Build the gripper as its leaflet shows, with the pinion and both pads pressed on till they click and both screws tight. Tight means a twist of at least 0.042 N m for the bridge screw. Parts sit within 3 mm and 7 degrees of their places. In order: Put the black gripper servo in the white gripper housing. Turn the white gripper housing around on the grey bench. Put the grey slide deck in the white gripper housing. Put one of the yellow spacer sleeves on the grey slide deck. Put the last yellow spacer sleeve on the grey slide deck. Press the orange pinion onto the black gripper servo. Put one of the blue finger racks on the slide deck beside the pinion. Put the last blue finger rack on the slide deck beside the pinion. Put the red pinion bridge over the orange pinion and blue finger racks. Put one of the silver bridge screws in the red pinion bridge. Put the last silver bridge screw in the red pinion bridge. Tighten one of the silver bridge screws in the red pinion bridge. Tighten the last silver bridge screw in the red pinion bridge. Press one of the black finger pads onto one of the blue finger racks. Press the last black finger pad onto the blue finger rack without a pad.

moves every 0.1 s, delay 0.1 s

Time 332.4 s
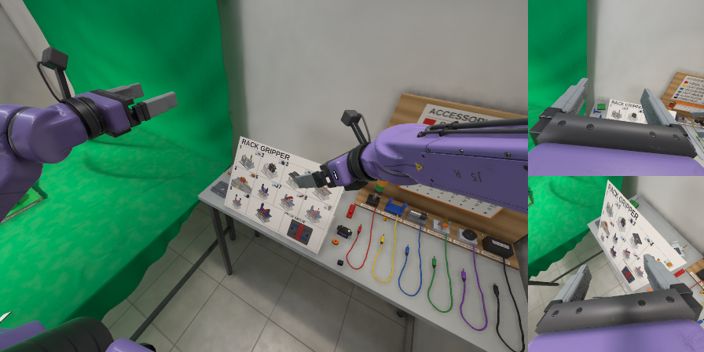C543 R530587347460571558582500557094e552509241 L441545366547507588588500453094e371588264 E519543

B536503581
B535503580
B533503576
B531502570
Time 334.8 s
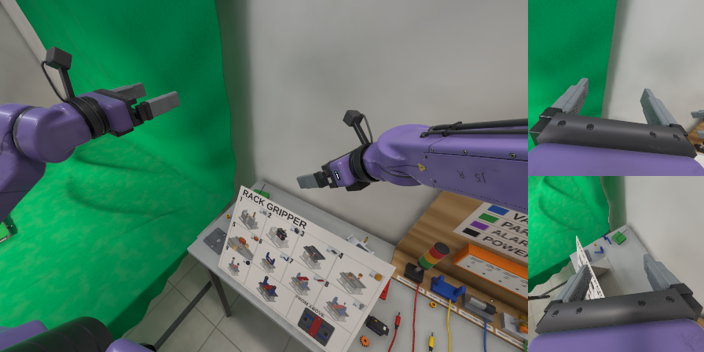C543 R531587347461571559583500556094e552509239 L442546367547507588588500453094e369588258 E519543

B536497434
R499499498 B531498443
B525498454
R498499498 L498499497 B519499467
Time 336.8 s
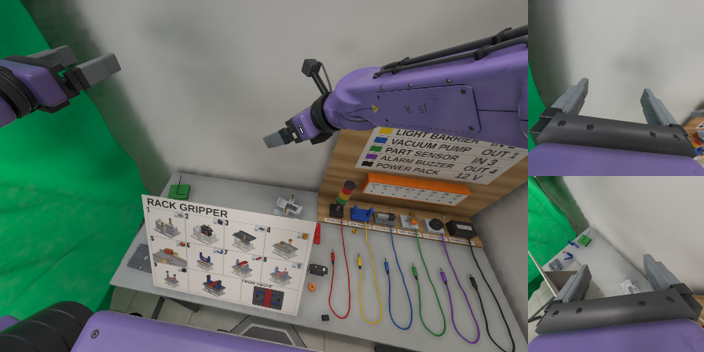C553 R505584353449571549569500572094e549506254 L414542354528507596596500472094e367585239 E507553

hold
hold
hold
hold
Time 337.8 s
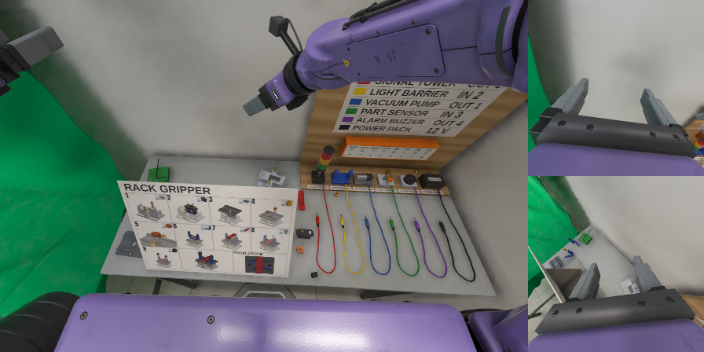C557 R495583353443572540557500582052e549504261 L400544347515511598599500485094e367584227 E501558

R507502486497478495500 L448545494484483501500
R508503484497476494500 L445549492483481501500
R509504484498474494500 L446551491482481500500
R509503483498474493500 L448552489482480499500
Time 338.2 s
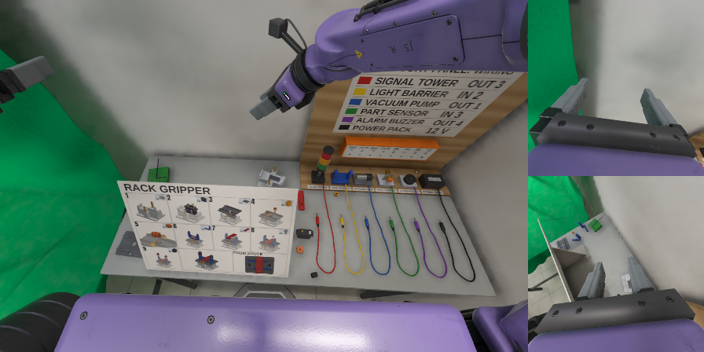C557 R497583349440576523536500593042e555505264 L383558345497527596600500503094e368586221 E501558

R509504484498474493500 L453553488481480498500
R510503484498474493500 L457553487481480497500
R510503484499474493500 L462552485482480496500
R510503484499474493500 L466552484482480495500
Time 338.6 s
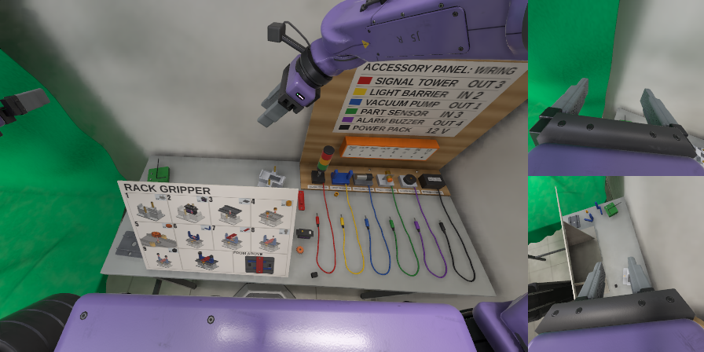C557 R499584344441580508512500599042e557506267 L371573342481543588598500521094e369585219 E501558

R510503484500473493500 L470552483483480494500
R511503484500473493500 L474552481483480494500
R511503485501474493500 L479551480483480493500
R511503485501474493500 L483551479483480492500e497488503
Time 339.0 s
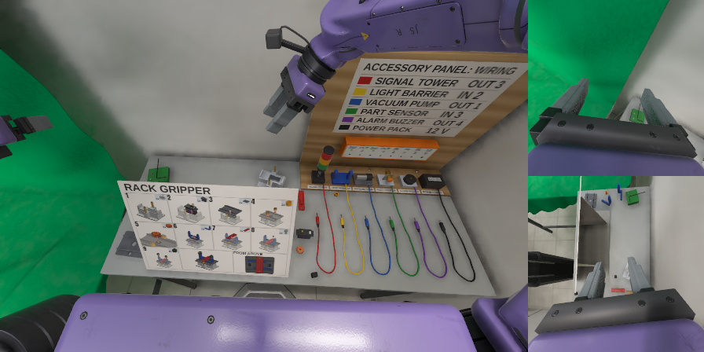C557 R502585340447585492484500599042e559508270 L362589337467559574591500541094e369583218 E501558

R511503485502474493500 L488551478484479491500e497489505
R511503485502474493500 L492551477485479490500e497489506
R512503486503474493500 L496551476485480489500
R512503486503474494500 L500551475486480489500
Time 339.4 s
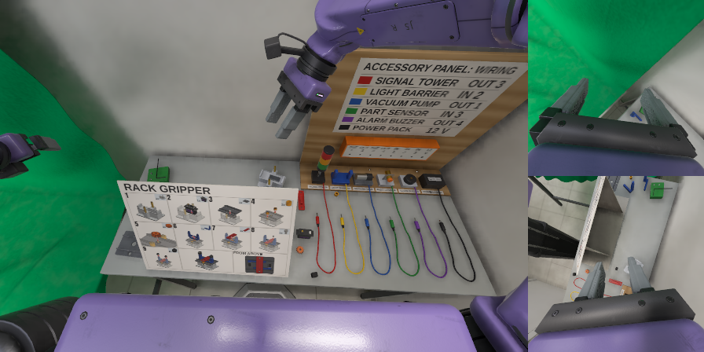C557 R506586335459589480455500589042e559509273 L358606329460575552579500562094e368579219 E501558

R512503486503474494500 L505550474486480488500
R512503486504474494500 L510550473487480487500
R512503487504474494500 L514550472487480486500
R511502487505473495500 L518550472488480486500
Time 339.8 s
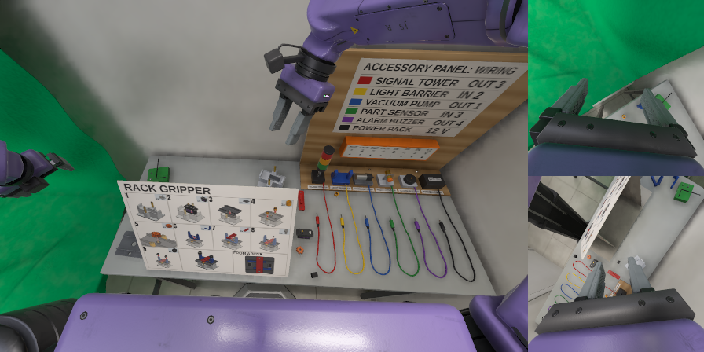C557 R509587331469592474435500576042e559509273 L359620322461585535566500575094e368578220 E501558

R511502487505473495500 L522550471489481485500
R511502488505473496500 L527549470490480485500
R511502488506474496500 L531549469491481484500
R511503488506474497500 L535549469492480484500
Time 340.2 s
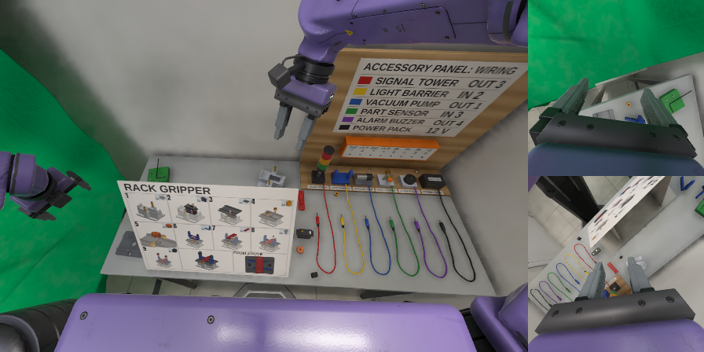C557 R513588327482594472416500554042e558508272 L366635314470594517549500587094e368579222 E501558

R512503488506474497500 L540549468493480483500
R511502489506474497500 L543548468494480483500e502505496
R511502489506474498500e502494488 L546545469495482483500e502505495
R511502490507474498500e503494487 L545542471495483484500
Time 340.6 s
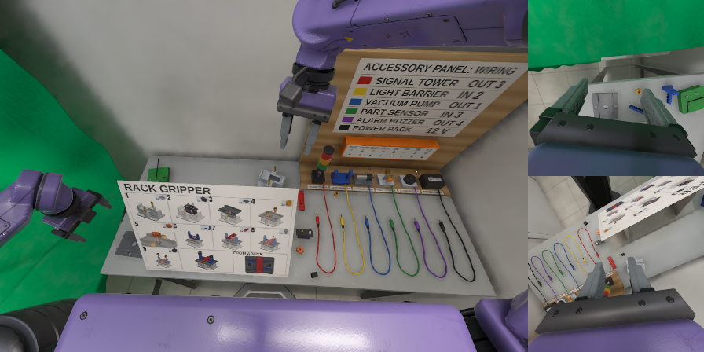C557 R516589323493597476403500526042e560507268 L379652303486599504527500596094e368581221 E501558

R511502489507474499500 L539534475497486487500
R510502490507475499500e514496490 L531526481498489490500
R507501493505482499500e514498494 L520515488
R504501496 L511508494
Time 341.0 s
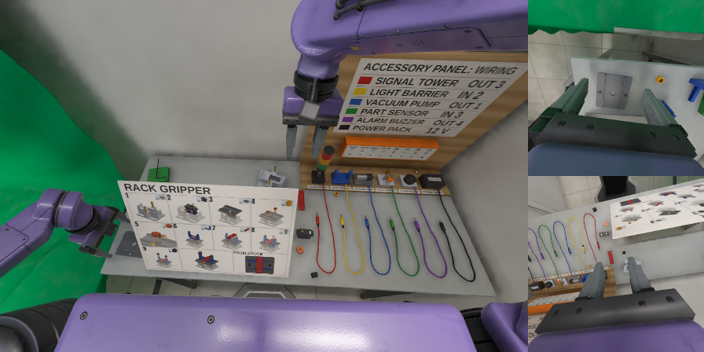C557 R519589321499598481400500502042e561505265 L389661297497600501515500599094e369582220 E501558

hold
hold
L500500500500500499500
L500500500
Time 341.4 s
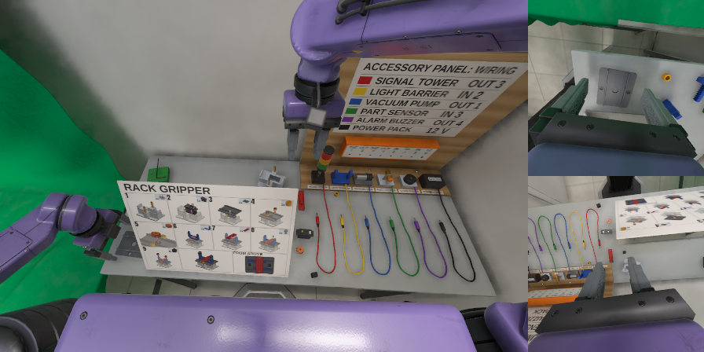C558 R520589320501598483400500496042e564505264 L391662296499600500513500599094e369582219 E501558

hold
hold
R503501497502492501500e514501501 L502501499
R506502494504484501500e528504503 L503502499500499499500
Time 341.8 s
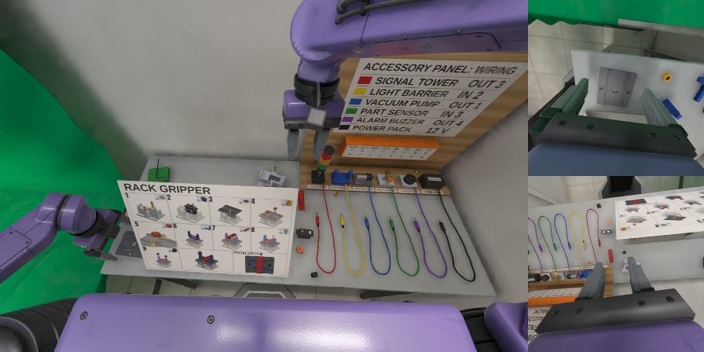C557 R520589320501599483400500495042e564505265 L391662296499600500513500599094e369583219 E501558

R508502491506477501500e541508506
R510502490506475501500e546512508
R510502490507474502500e548515509
R509503490507474502500e544516507
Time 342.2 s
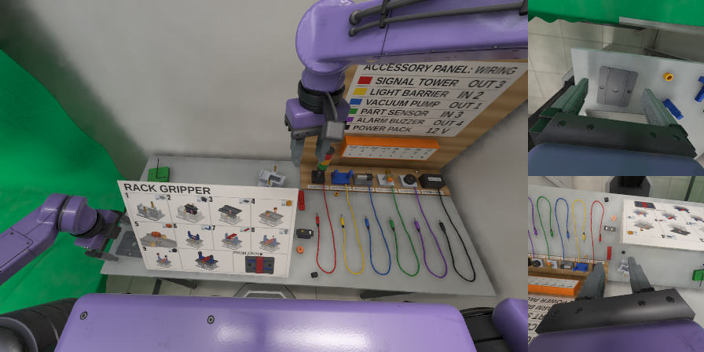C557 R522590317503599489404500471042e577508267 L392663296500600500512500599094e369583219 E501558

R508504490507474503500
R507505490506474503500
R507507490506474504500
R507509489505474504500
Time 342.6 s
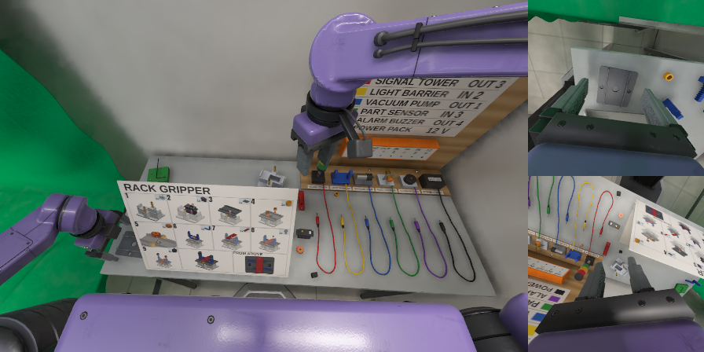C557 R524591314502600496414500449042e586511267 L392663296500600500512500599094e369583219 E501558

R508512489505474504500
R508515489505474504500
R507518489505474505500e531520501
R507522489504474505500
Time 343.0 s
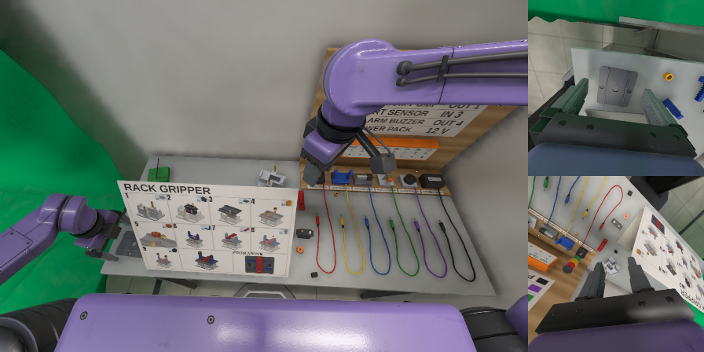C557 R527596310497600503434500425042e597516266 L392663296500600500512500599094e369583219 E501558

R506526489504474506500
R507532488504474506500
R507540488503474506500
R506549488503474506500e527535512
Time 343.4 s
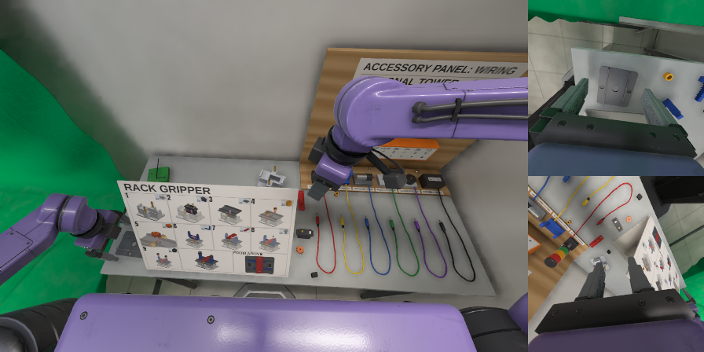C557 R529605307490599505457500410042e606524268 L392663296500600500512500599094e369583219 E501558

R506559488502476506500e520534516
R505568489502478506500e515534520
R505574490501481505500 L500500500
R503576491501485504500
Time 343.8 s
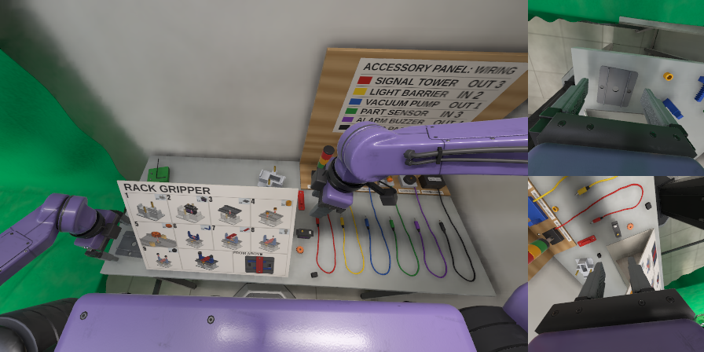C557 R531621304483599504478500402042e610532272 L392663296500600500512500599094e369583219 E501558

R502575493501489503500e495532532
R502571495501493502500e491532533
R501560497
R502548498500498501500
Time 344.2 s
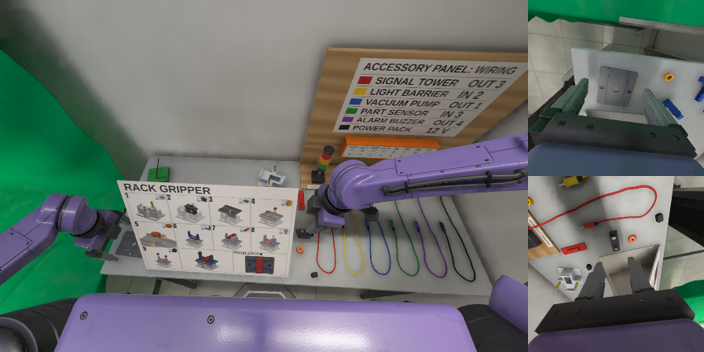C557 R531644302480598502490500400042e610542281 L392663296500600500512500599094e369583218 E501558

R501532499
R501520500
R500510500
hold
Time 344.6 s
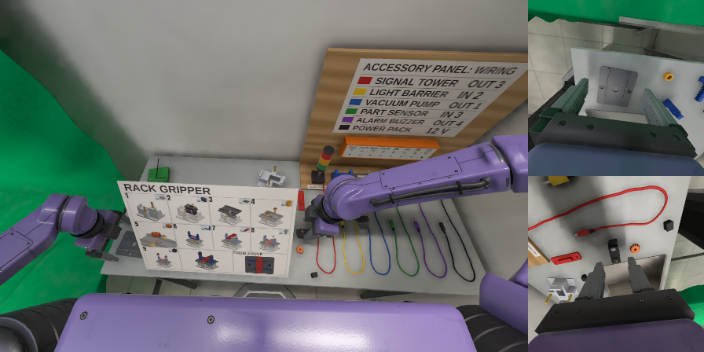C557 R531654302479598501492500400042e607548287 L392663296500600500512500599094e369583219 E501558

hold
hold
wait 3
R500509500
R499519501
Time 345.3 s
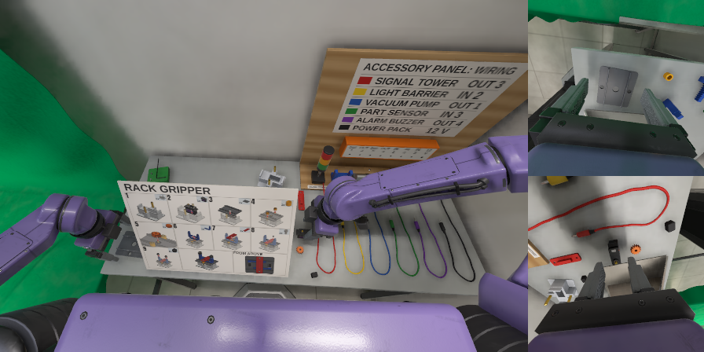C557 R531655302479598502491500400042e607549288 L392663296500600500512500599094e369583219 E501558

R499526501500501500500
R498526501
R499520501e495514509
R499513500e498511505
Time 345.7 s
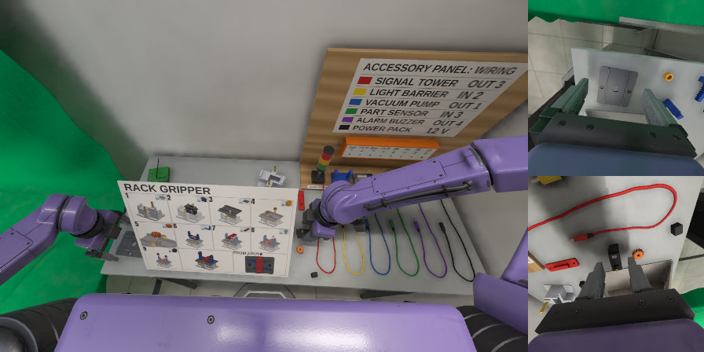C557 R531662302479598502491500400042e604553292 L392663296500600500512500599094e369583219 E501558

R500507500
hold
hold
hold
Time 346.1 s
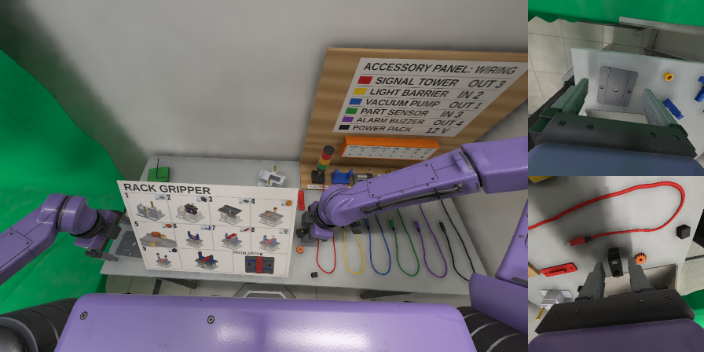C557 R531665302479598502491500400042e604554293 L392663296500600500512500599094e369583219 E501558

R500500500500500500460
R500500500500500500460
R500500500500500500466
hold
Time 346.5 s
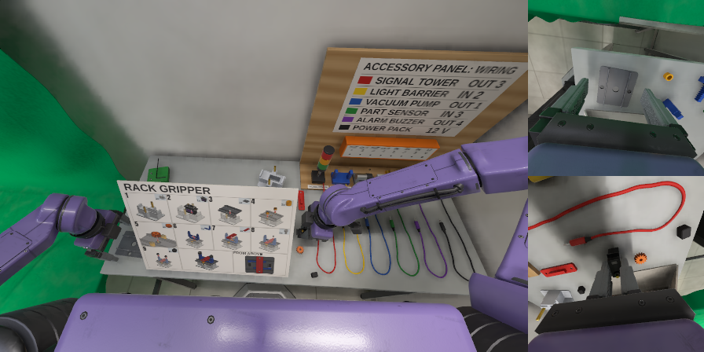C557 R531665303479598502491500400019e604554293 L392663296500600500512500599094e369583219 E501558

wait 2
R500490501
R502480505
R506467515500502500500
R511458527500503500500e515479478
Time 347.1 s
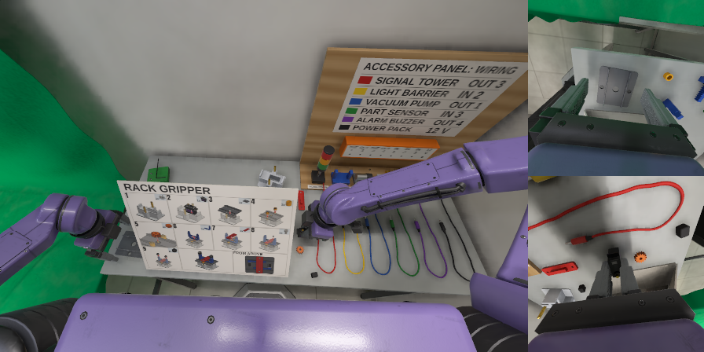C558 R531663303479598502491500400019e604553292 L392663296500600500512500599094e369583218 E501558

R514456541500504500500e516482478
R515458552500505500500e512488483
R511462560500506500500e503492493
R504466565500508500500e493494503
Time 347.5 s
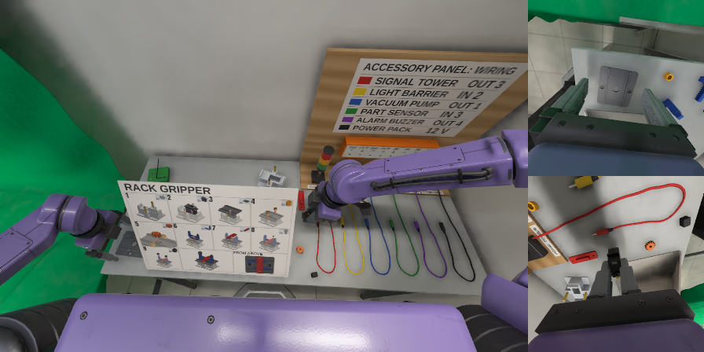C557 R535649316480598503486500401019e609547285 L392663296500600500512500599094e369583219 E501558

R493470567500509500500
R482474566500509500500
R467479561500509500500
R455486555501509501500
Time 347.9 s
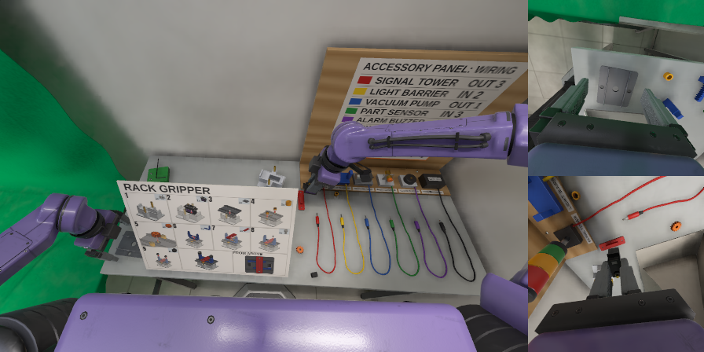C557 R534641333480598504478500402019e604545288 L392662296500600500512500599094e369583219 E501558

R445496546501509501500e446505534
R440507537501508501500e444512533
R443520527501507501500e446518530
R451531518501506500500e452522525
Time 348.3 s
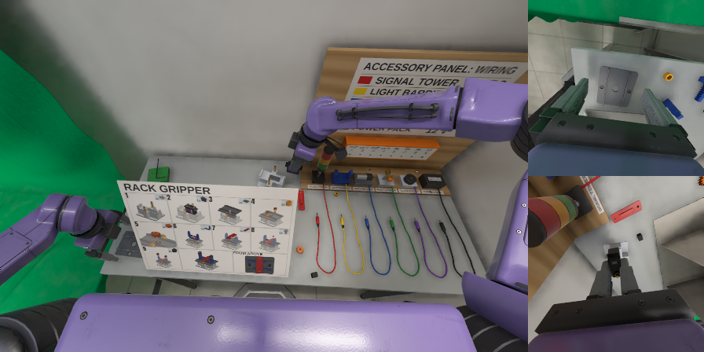C557 R518639350481598506469499405019e585547301 L392663296500600500512500599094e369583218 E501558

R465535511e464522518
R479533506
R490526502
R497517500
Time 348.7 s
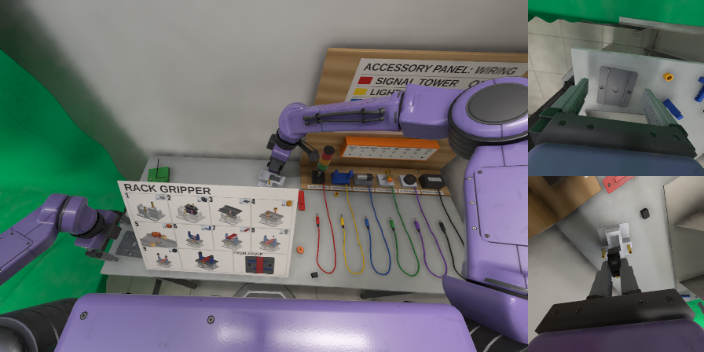C558 R507648354481598507465500406019e575553306 L392663296500600500512500599094e369583218 E501558

R499509500
hold
hold
R500501499
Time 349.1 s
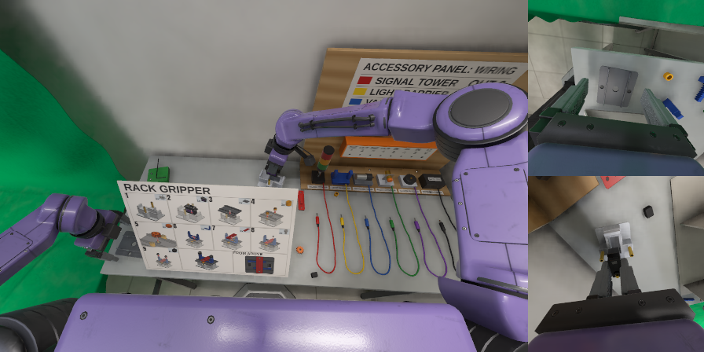C557 R506652354481598507465500406019e574555306 L392663296500600500512500599094e369583219 E501558

hold
hold
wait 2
R504505498
R508511496
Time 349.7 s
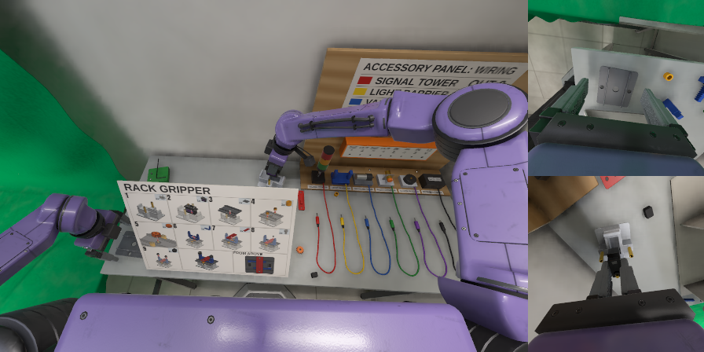C557 R506652354481598507465500406019e574555306 L392663296500600500512500599094e369583219 E501558

R509513495
R506512496
R503509498
R501507499
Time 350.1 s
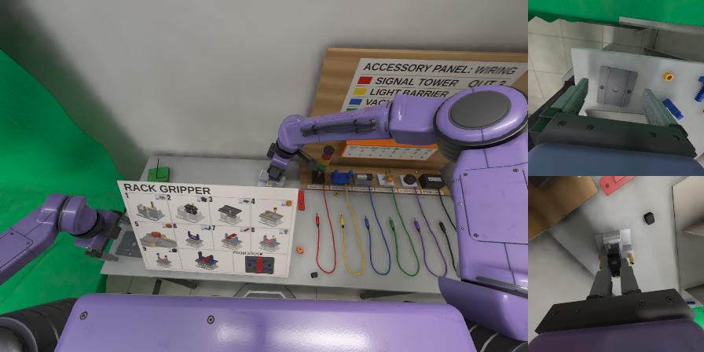C557 R508655353481598507465500407019e575555306 L392663296500600500512500599094e369583219 E501558

R500507500
R500507500
hold
hold
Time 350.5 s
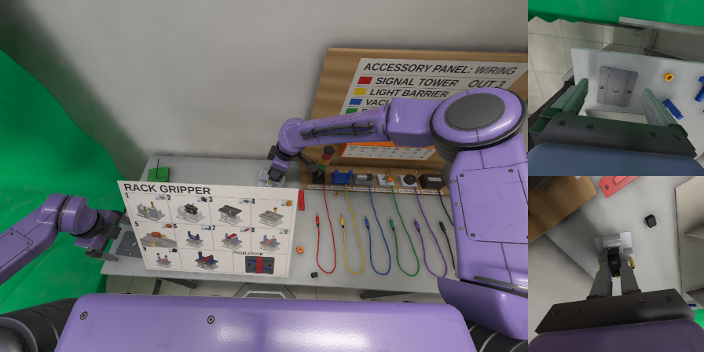C557 R508657352481598507465500406019e575557307 L392663296500600500512500599094e369583219 E501558

hold
hold
R500506500
R500512500
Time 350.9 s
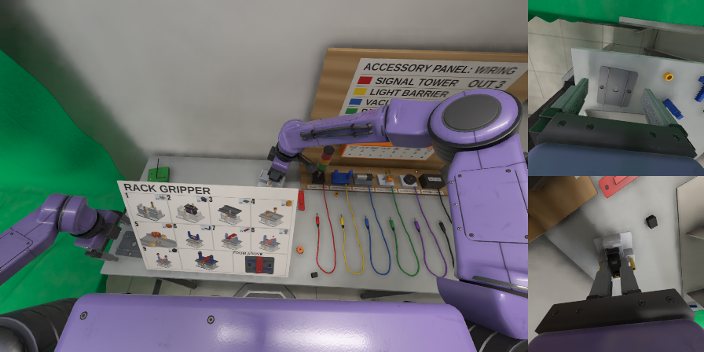C557 R508658352481598507465500406019e575557307 L392663296500600500512500599094e369583219 E501558

R500517500
R501518500500500501500
R501514499
hold
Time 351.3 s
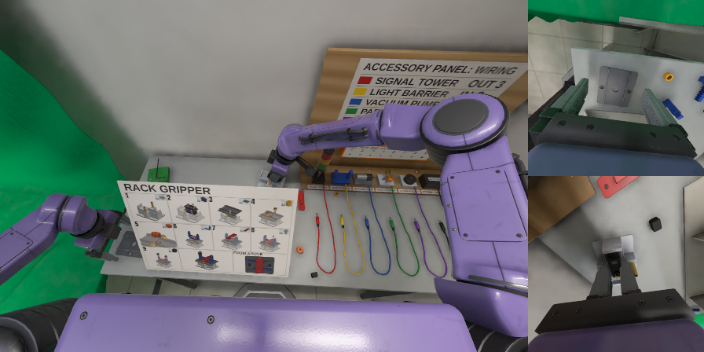C557 R509664352481598507465500406019e574560307 L392663296500600500512500599094e369583218 E501558

hold
hold
hold
R500502500500500500514
R500502500500500500508
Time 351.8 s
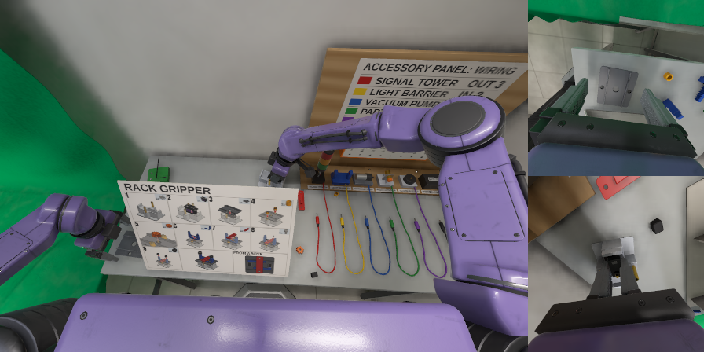C557 R509664352480598508465500406019e574560308 L392663296500600500512500599094e369583219 E501558

hold
hold
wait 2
R500495500
R500490500499500499500
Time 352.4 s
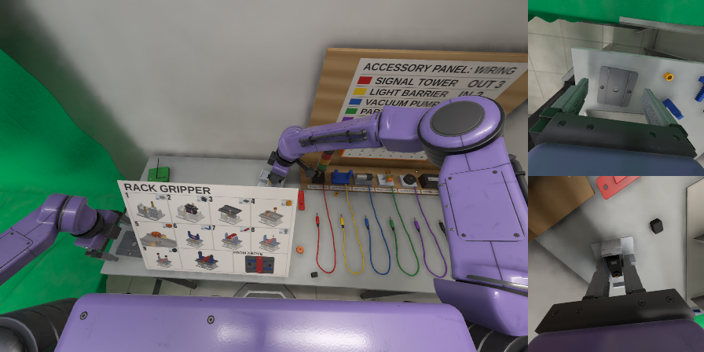C557 R508664352480598508465500406027e574560308 L392663296500600500512500599094e369583219 E501558

R499487501499500497500
R498487501498500494500
R496491502496500490500e479498503
R494494502495500487500e472502504
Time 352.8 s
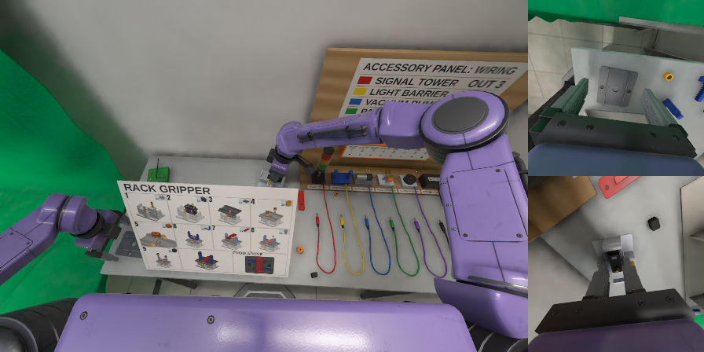C557 R508660353485599506465500406027e571558308 L392663296500600500512500599094e369583219 E501558

R494496502495500487500
R494498502496500489540
R496498501497500492540
R498499500498500495540
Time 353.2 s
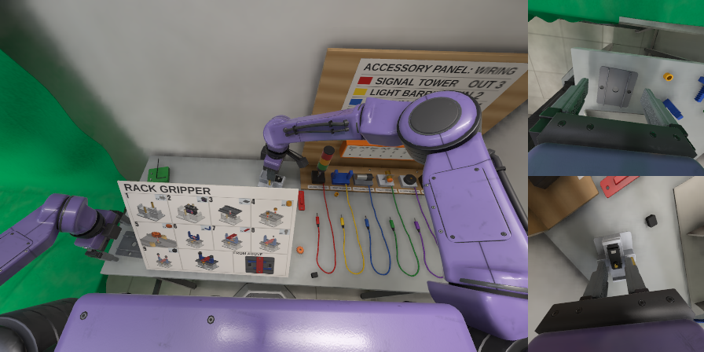C557 R506659353497600501465500407034e563559308 L392663296500600500512500599094e369583219 E501558

R499499500499500497540
R500500500500500499540
R500500500500500499540
R500500500500500500540
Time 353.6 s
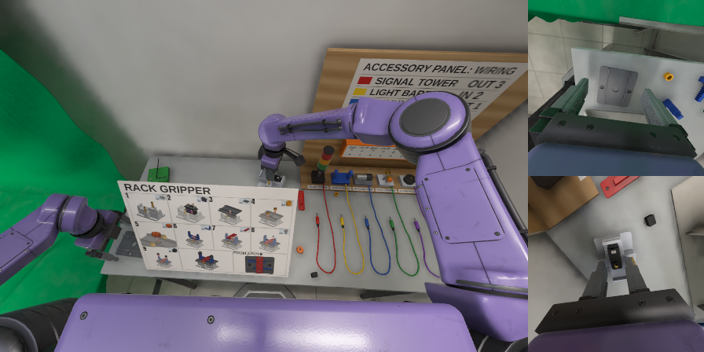C557 R506659353499600500464500407034e561559309 L392663296500600500512500599094e369583219 E501558

R500500500500500500540
R500500500500500500540
R500500500500500500540
R500500500500500499540
R500500500500500499540
R500500500500500500540
R501501500500500500540
R501501500500500500540
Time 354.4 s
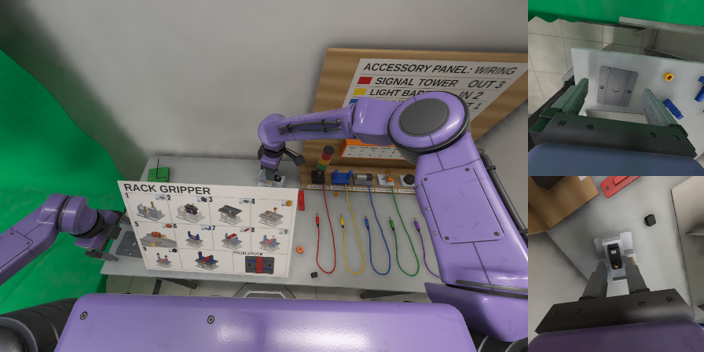C557 R506659353500600500465500407034e561559309 L392663296500600500512500599094e369583219 E501558

R501500500500500500540
R501500500500500500540
R500500500500500499540
R500500500500500499540
R500500500500500499540
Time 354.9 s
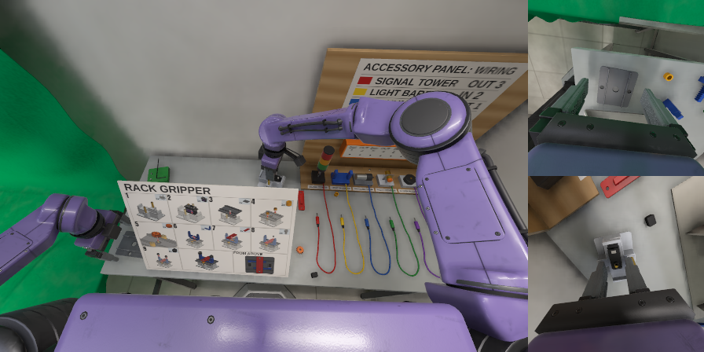C557 R506659353500600500465500406034e561559309 L392663296500600500512500599094e369583219 E501558

R500500500500500500540
R500500500500500500540
R500500500500500500540
R500500500500500500540
R500500500500500500540
R500500500500500500540
R500500500500500500540
R501500500500500500540
R501500500500500500540
R501500500500500500540
R500500500500500499540
